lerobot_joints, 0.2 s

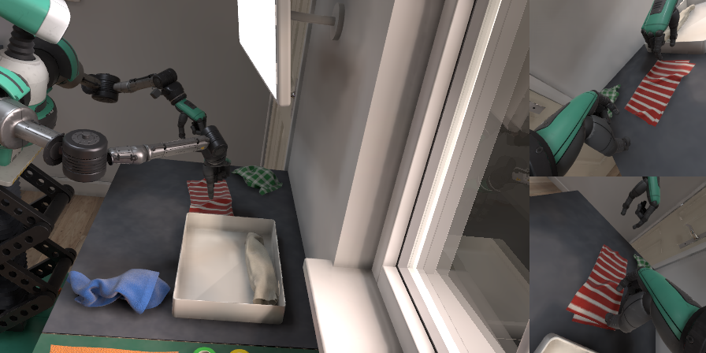R joints 93 31 -83 68 110 -65 -61, 615 -72 90, 10 -2 -99, 0 100 -2, 30, tips 15 15 124, 15 78 125, 6 43 75, -10 40 66, -22 39 59. L joints 46 53 -29 120 52 -74 25, 538 184 128, 8 -7 -99, -94 34 -10, 31, tips 15 -15 124, 15 -78 125, 6 -43 74, -10 -40 66, -21 -39 60. Torso joints 186. Base. Camera 620 -1410 808, 10 89 -44, 99 -4 13
{"right_j1.pos": 92.9, "right_j2.pos": 31.1, "right_j3.pos": -83.0, "right_j4.pos": 68.3, "right_j5.pos": 110.0, "right_j6.pos": -64.9, "right_j7.pos": -61.4, "right_grip.pos": 32, "right_thumb_x.pos": 15.2, "right_thumb_y.pos": 15.4, "right_thumb_z.pos": 124.3, "right_index_x.pos": 14.9, "right_index_y.pos": 78.1, "right_index_z.pos": 125.0, "right_middle_x.pos": 6.2, "right_middle_y.pos": 43.4, "right_middle_z.pos": 74.6, "right_ring_x.pos": -9.9, "right_ring_y.pos": 40.0, "right_ring_z.pos": 65.8, "right_little_x.pos": -21.5, "right_little_y.pos": 39.1, "right_little_z.pos": 59.4, "left_j1.pos": 46.3, "left_j2.pos": 52.8, "left_j3.pos": -29.2, "left_j4.pos": 119.6, "left_j5.pos": 52.4, "left_j6.pos": -73.6, "left_j7.pos": 24.9, "left_grip.pos": 32, "left_thumb_x.pos": 14.9, "left_thumb_y.pos": -15.1, "left_thumb_z.pos": 124.2, "left_index_x.pos": 15.3, "left_index_y.pos": -78.1, "left_index_z.pos": 125.5, "left_middle_x.pos": 6.3, "left_middle_y.pos": -43.5, "left_middle_z.pos": 73.9, "left_ring_x.pos": -9.9, "left_ring_y.pos": -40.0, "left_ring_z.pos": 66.3, "left_little_x.pos": -21.5, "left_little_y.pos": -39.2, "left_little_z.pos": 59.7, "t1.pos": 186.0, "forward.pos": 0.0, "left.pos": 0.0, "turn_left.pos": 0.0}

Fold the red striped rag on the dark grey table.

{"right_j1.pos": 91.9, "right_j2.pos": 27.4, "right_j3.pos": -81.4, "right_j4.pos": 61.3, "right_j5.pos": 112.4, "right_j6.pos": -69.2, "right_j7.pos": -70.3, "right_grip.pos": 34, "right_thumb_x.pos": 15.1, "right_thumb_y.pos": 14.5, "right_thumb_z.pos": 124.3, "right_index_x.pos": 15.0, "right_index_y.pos": 79.0, "right_index_z.pos": 125.0, "right_middle_x.pos": 6.2, "right_middle_y.pos": 43.4, "right_middle_z.pos": 74.7, "right_ring_x.pos": -10.0, "right_ring_y.pos": 40.1, "right_ring_z.pos": 65.3, "right_little_x.pos": -21.3, "right_little_y.pos": 39.1, "right_little_z.pos": 59.5, "left_j1.pos": 46.3, "left_j2.pos": 52.9, "left_j3.pos": -29.2, "left_j4.pos": 119.6, "left_j5.pos": 52.5, "left_j6.pos": -73.6, "left_j7.pos": 24.9, "left_grip.pos": 32, "left_thumb_x.pos": 15.1, "left_thumb_y.pos": -14.7, "left_thumb_z.pos": 124.6, "left_index_x.pos": 15.2, "left_index_y.pos": -77.8, "left_index_z.pos": 125.6, "left_middle_x.pos": 5.6, "left_middle_y.pos": -43.5, "left_middle_z.pos": 74.0, "left_ring_x.pos": -10.0, "left_ring_y.pos": -40.1, "left_ring_z.pos": 66.6, "left_little_x.pos": -21.3, "left_little_y.pos": -39.2, "left_little_z.pos": 59.8, "t1.pos": 186.0, "forward.pos": 0.0, "left.pos": 0.1, "turn_left.pos": 0.0}
